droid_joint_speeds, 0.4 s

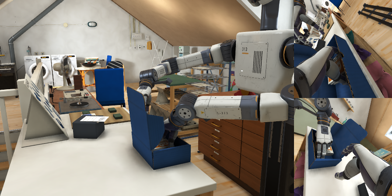R joints 69 45 -79 94 88 -28 -15, 623 -79 964, 23 32 -92, 53 75 39, 73, tips 15 3 125, 24 90 126, 6 91 125, -10 40 66, -21 39 59. L joints 64 34 -77 84 90 -48 -56, 596 66 863, 27 -4 -96, 0 100 -4, 96, tips 14 13 121, 24 -106 124, 6 -106 125, -10 -40 66, -22 -39 59. Torso joints 709. Base. Camera 973 883 1264, -35 -91 -22, -93 36 -3

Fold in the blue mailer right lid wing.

[0.37, -0.04, -0.07, 0.12, -0.38, -0.52, 1.00, 0.49, 0.000, 0.027, 0.000, 0.000, -0.032, -0.001, 0.000, -0.036, 0.000, 0.000, 0.000, 0.000, 0.000, 0.000, 0.000, 0.00, 0.00, 0.00, 0.00, 0.00, 0.00, 0.00, 0.07, 0.008, 0.000, 0.001, 0.000, 0.000, 0.000, 0.000, 0.000, 0.000, 0.000, 0.000, 0.000, 0.000, 0.000, 0.000, 0.000, 0.000, 0.000, 0.000]
